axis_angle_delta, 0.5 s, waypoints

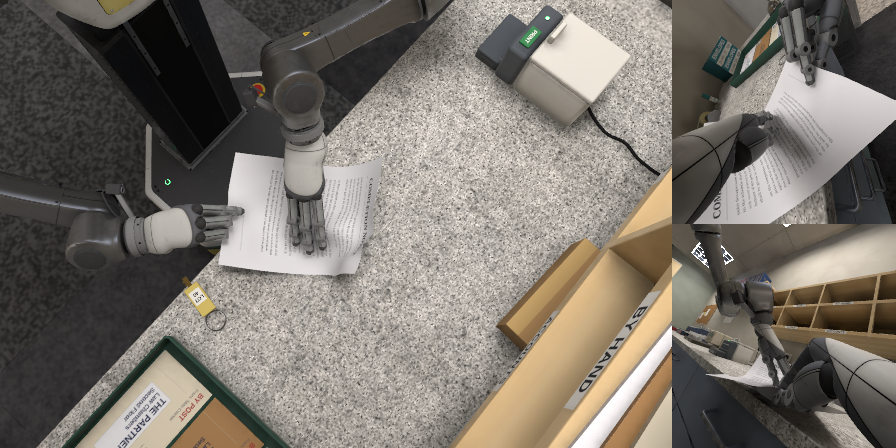R 334 -175 32, 41 69 -60, 54 35 77, 0, tips 17 43 136, 19 55 135, 7 48 68, -11 47 60. L 401 -42 14, 13 25 -96, -54 83 14, 40, tips 30 -105 101, 29 -155 105, 5 -166 110, -19 -157 105. Camera 623 -233 953, -15 17 -97, 75 66 -1

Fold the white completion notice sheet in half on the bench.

right position: 0.0 0.0 0.0; gripper: 0.0; thumb: 0.2 1.8 -0.6; index: 0.1 -1.4 -0.6; middle: 0.0 0.0 0.0
left position: 3.9 2.6 -0.5; rotation: -0.98 -0.09 0.15 0.2; gripper: 4.0; thumb: 0.0 0.0 -0.1; index: 0.0 0.0 0.0; middle: 0.0 0.1 0.1; ring: 0.0 0.0 0.0
